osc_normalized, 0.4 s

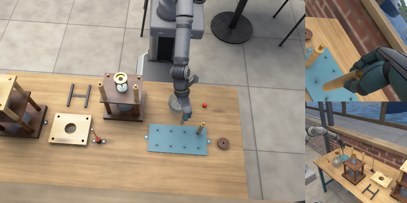R 648 88 205, 0 0 -100, 95 31 0, 16, tips 14 24 104, 18 53 105, 3 52 106. Base. Camera 1095 -57 1206, -45 0 -90, -6 100 3

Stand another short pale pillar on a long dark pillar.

[-0.216, -0.376, 0.404, -0.008, 0.000, -0.158, 0.97, -0.003, 0.032, -0.013, -0.001, -0.011, -0.008, 0.005, -0.008, -0.005, 0.000, 0.000, 0.000]
